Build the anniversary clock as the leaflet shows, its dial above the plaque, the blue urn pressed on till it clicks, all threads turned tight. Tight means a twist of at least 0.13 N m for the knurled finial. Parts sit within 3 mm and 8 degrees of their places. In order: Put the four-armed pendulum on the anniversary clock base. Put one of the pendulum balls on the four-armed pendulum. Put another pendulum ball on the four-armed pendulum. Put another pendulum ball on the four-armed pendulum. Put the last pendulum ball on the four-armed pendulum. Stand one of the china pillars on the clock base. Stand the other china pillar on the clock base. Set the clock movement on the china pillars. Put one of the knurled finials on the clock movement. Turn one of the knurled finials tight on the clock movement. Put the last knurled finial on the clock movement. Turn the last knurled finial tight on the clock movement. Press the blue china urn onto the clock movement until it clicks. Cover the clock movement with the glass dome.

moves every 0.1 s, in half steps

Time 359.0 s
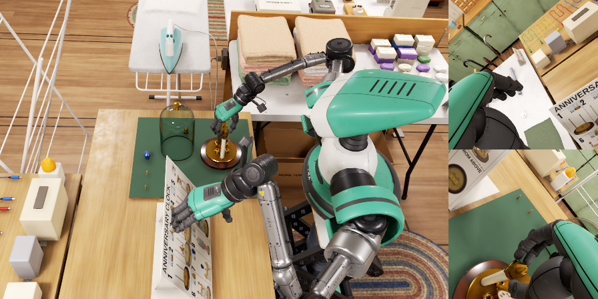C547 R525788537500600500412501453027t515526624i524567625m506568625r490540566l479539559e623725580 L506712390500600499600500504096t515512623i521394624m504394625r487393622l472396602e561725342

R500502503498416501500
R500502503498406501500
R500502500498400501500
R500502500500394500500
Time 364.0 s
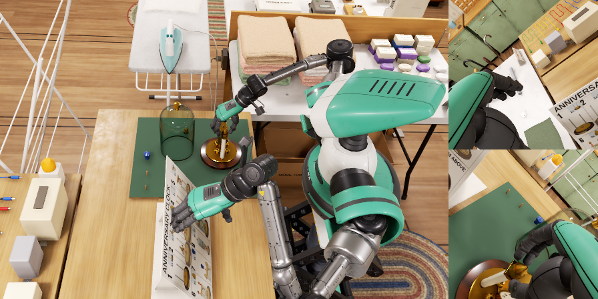C547 R525788537500600499404500473027t515526624i524567626m506568625r490541565l479539559e624726580 L506712390500600499600500504096t515512623i521394624m504394625r487393622l472396602e561725342

R502502503500484500500
R502502503502452499500e488484504
R501502504502428499500
R500502503498414501500
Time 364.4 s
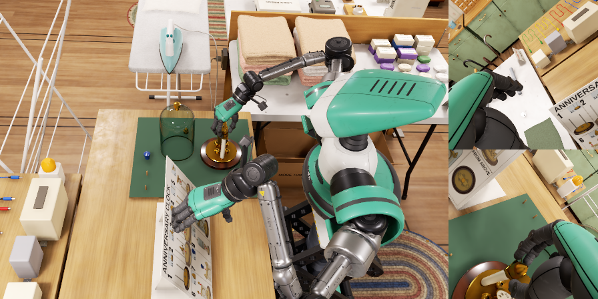C547 R525788537501600501416501446027t515526624i524567626m506568625r490541566l479539559e621724581 L506711390500600499600500504096t515512623i521394624m504394625r487393622l472396602e561725342

R498502501498406501500
R500502500498400501500
R503502500500394500500
R501502502500390500500
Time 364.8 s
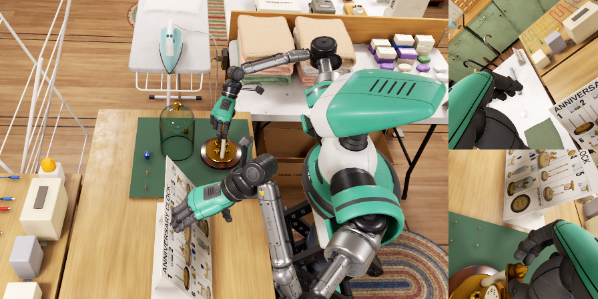C547 R525788537500600500475500403027t515526624i524567626m507568625r490541566l479539559e607726583 L506712390500600499600500504096t515512623i521394624m504394625r487393622l472396602e561725342

R500502500500388500500
R500502500500388500500
R503502500500388500500
R504504502502388499500e406502478
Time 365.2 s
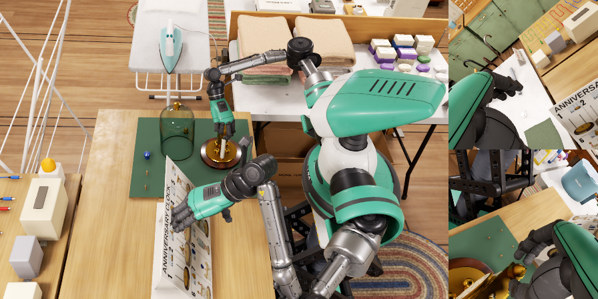C547 R525788537499600499555500416027t515526624i524567626m507568625r490541566l479539559e586728582 L506712390500600499600500504096t515512623i521394624m504394625r487393622l472396602e561725342

R501504502503388500500
R501502502503386500500e431494475
R502502503503386500500
R502502503503388500500t500504500i500494499m500495500
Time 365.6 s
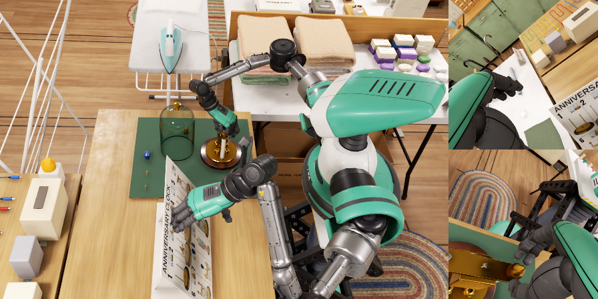C547 R525788537499600499599500485027t515526624i524567626m507568625r490541566l479539559e571727576 L506712390500600499600500504096t515512623i521394624m504394625r487393622l472396602e561725342

R502504503503388500500e466490483
R502502503503410500500t500504500i500494500m500495500
R501502502501452502500t500499500i500496500m500495500e492488496
Ri500501500m500495500
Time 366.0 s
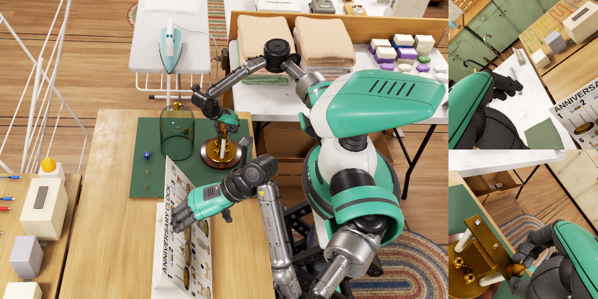C547 R525788537500600499589500546018t515529624i524562626m506562625r490541566l479539559e566725574 L506712390500600499600500504096t515512623i521394624m504394625r487393622l472396602e561725342

Rm500495500
R501502502500522500500m500495500
R501502502500566500500t501503500i499498500m500499500
R500504503500598500500t501507498i499495499m499497498r500500498l500501499
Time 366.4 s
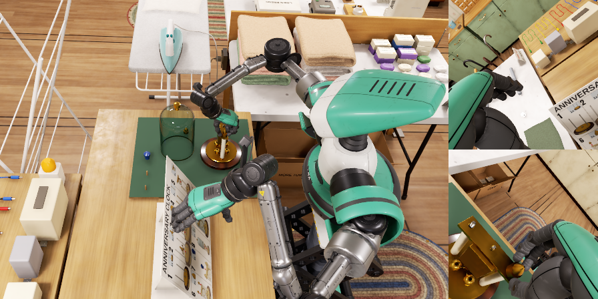C547 R525788537500600500597501526018t515528624i524563625m507558626r490541566l479539559e567726574 L506712390500600499600500504096t515512623i521394624m504394625r487393622l472396602e561725342

R501504504500610500500t501512497i499493498m499496497r500500497l500500497
R502502503500614500500t501511497m500495497l501500497
R502502503498614501500r500500497l501500497
R502502503498612501500t503510498r500500497l501501497
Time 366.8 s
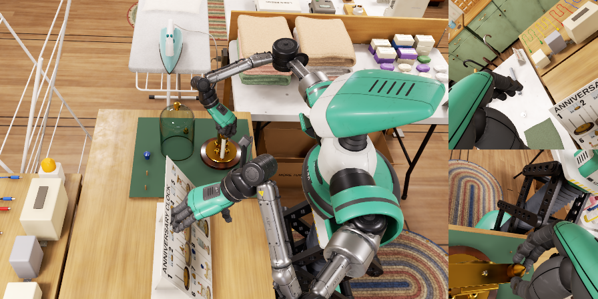C547 R524788537500600500584501446014t514531624i524561625m506557624r491540563l479539556e577727579 L506712390500600499600500504096t515512623i521394624m504394625r487393622l472396602e561725342

R503502505498612501500
R503502505498612501500i499495499r499500497l500500498
R505502504497612500500l500500498
R505502504498612501500r500501497l500500498e606506508 Le500502500
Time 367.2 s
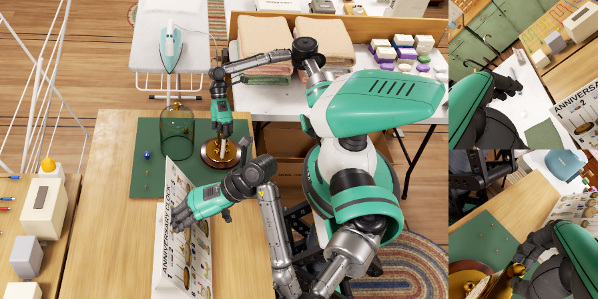C547 R524788537500600500516500401014t513531624i524561625m507558625r490540559l479540554e596727583 L506712390500600499600500504096t515512623i521394624m504394625r487393622l472396602e561725342

R505502504500612500500
R507502503498610501500
R507502503498606501500t504510497i499494498m499495498r499501498l500501499e590498488
R507502503500600500500
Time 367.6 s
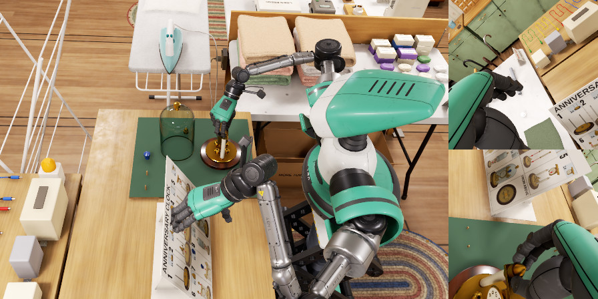C547 R524788537501600500439500421013t513532624i524561625m507559625r490541557l479540552e616728582 L506712390500600499600500504096t515512623i521394624m504394625r487393622l472396602e561725342

R507502500501592502500
R507502500501586502500e535490490
R504502499500564503500t502504499i499496499m500497499
R504502499500530503500t500499500i500499500m500499500
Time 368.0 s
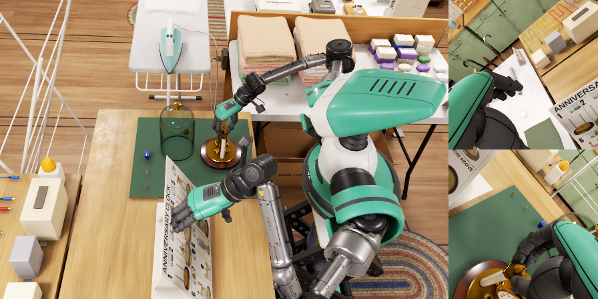C547 R524788537500600499405500470013t514532623i524562625m506559625r490542556l478541551e624726580 L506712390500600499600500504096t515512623i521394624m504394625r487393622l472396602e561725342

R504500499500508500500t500499500i500501500m500501500
Rt500499500i500502500m500502500
Rt500498500i500502500m500502499
Rt500497500i500503500m500503500
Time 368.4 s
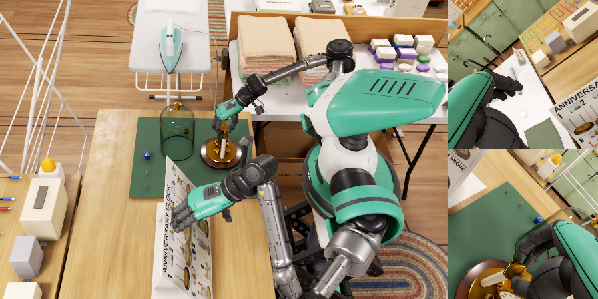C547 R524788537500600499403500474017t513530624i524564626m506561625r490542556l478541551e624726580 L506712390500600499600500504096t515512623i521394624m504394625r487393622l472396602e561725342

Rt501496501i500504500m500507500r500500503l500500502
Rm501508500r500499504l500499503
Ri499502500m500505500r501497505l501498504
Rt501499500m500501500r500499506l501499505
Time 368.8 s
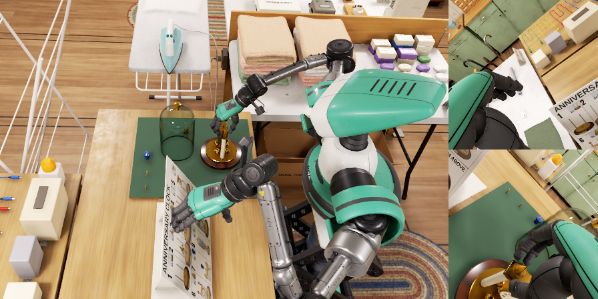C547 R525788537500600499404500474027t514526624i524568626m506569625r490541560l478540554e624726580 L506712390500600499600500504096t515512623i521394624m504394625r487393622l472396602e561725342

Rm500499500
Rr500501503
Rr500500502l500500502
hold
hold
